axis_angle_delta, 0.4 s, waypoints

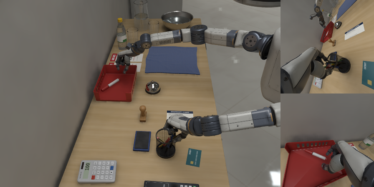R 390 -725 101, 36 1 -93, 16 -99 5, 18, tips 15 23 125, 15 70 125, 6 43 74, -10 40 66, -21 39 60. L 534 -179 126, 26 -27 -93, 22 95 -21, 10, tips 15 -29 124, 15 -64 125, 6 -44 75, -10 -40 66, -22 -39 60. Camera 1027 299 888, -46 -63 -63, -78 63 -5

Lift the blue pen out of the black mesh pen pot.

right position: 0.0 0.0 0.0; gripper: 1.8; thumb: 0.0 0.0 0.0; index: 0.0 0.0 0.0; middle: 0.0 0.0 0.0; ring: 0.0 0.0 -0.1; little: 0.0 0.0 0.0
left position: 0.0 0.0 0.0; gripper: 0.0; thumb: 0.0 -0.7 0.0; index: 0.1 0.8 0.0; middle: 0.0 0.0 0.0; ring: 0.0 0.0 0.0; little: 0.0 0.0 0.0
